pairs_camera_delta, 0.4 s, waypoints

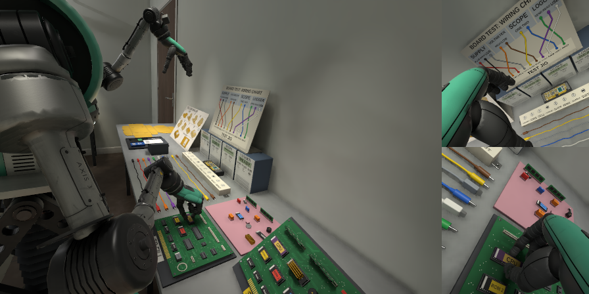R -109 238 695, -8 95 30, 89 -7 46, 4, tips 15 34 123, 16 60 124, 7 44 68, -10 41 62, -22 40 56. L -188 -326 873, -9 95 31, -82 10 -56, 96, tips 15 12 123, 21 -106 124, 4 -106 125, -13 -107 122, -28 -104 102. Base. Camera 478, 9 -95 -31

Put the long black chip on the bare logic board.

R: position x=+12 y=-21 z=-10 rotation rx=+0.0 ry=-0.3 rz=-0.1 grip=+11 thumb thumb_x=-1 thumb_y=-8 thumb_z=+2 index index_x=-1 index_y=+7 index_z=+1 middle middle_x=+0 middle_y=+0 middle_z=+3 ring ring_x=+0 ring_y=+0 ring_z=+3 little little_x=+0 little_y=+0 little_z=+2 | L: position x=+0 y=+0 z=+0 | base forward=+0 left=+0 turn_left=+0.0
